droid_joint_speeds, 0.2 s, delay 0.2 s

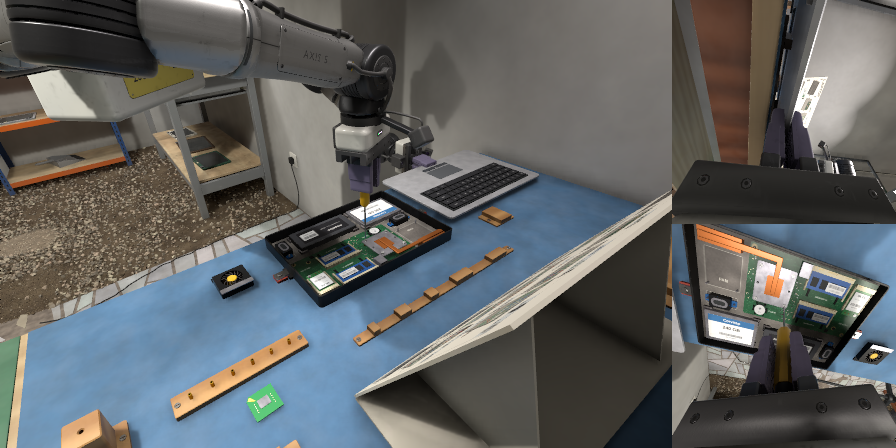R joints 95 31 -110 95 93 -72 77, 546 -139 140, 0 0 -100, -24 -97 0, 16. L joints 53 42 -94 69 -121 -36 100, 639 231 12, 75 -66 0, 0 0 100, 5. Torso joints 297. Base. Camera 659 -672 406, -26 80 -54, 96 26 -7

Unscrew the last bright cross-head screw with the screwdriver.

[0.17, -0.02, -0.16, 0.04, 0.14, 0.08, 2.14, 1.00, 0.03, 0.07, 0.03, 0.13, 0.03, 0.08, -0.04, 1.00, -0.035, 0.000, 0.000, 0.00]
